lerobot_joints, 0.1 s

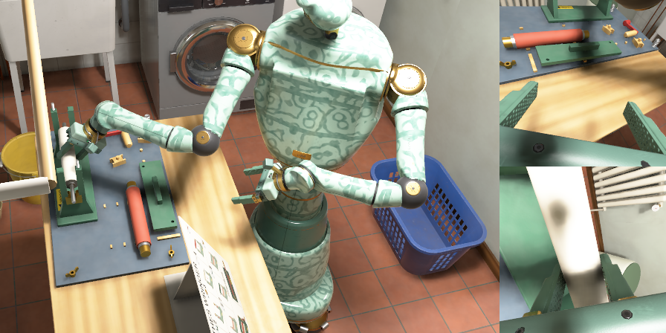R joints 58 1 85 94 -13 -73 71, 385 -680 138, 32 -56 -76, 44 -62 65, 43. L joints 63 21 -91 110 70 -36 8, 331 -137 173, 0 -85 -53, -100 -1 1, 110. Torso joints 437. Base. Camera 1549 125 1532, -69 -14 -71, -29 95 9
{"right_j1.pos": 57.9, "right_j2.pos": 0.6, "right_j3.pos": 84.8, "right_j4.pos": 93.9, "right_j5.pos": -12.6, "right_j6.pos": -73.3, "right_j7.pos": 71.4, "right_grip.pos": 39, "left_j1.pos": 63.0, "left_j2.pos": 21.1, "left_j3.pos": -90.8, "left_j4.pos": 109.7, "left_j5.pos": 70.1, "left_j6.pos": -35.9, "left_j7.pos": 8.2, "left_grip.pos": 100, "t1.pos": 437.1, "forward.pos": 0.0, "left.pos": 0.0, "turn_left.pos": 0.0}

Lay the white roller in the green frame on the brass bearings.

{"right_j1.pos": 56.6, "right_j2.pos": 0.4, "right_j3.pos": 85.3, "right_j4.pos": 92.9, "right_j5.pos": -12.3, "right_j6.pos": -71.7, "right_j7.pos": 71.3, "right_grip.pos": 30, "left_j1.pos": 62.9, "left_j2.pos": 21.2, "left_j3.pos": -90.8, "left_j4.pos": 109.8, "left_j5.pos": 70.1, "left_j6.pos": -35.8, "left_j7.pos": 8.2, "left_grip.pos": 100, "t1.pos": 437.3, "forward.pos": 0.2, "left.pos": -0.1, "turn_left.pos": 0.0}
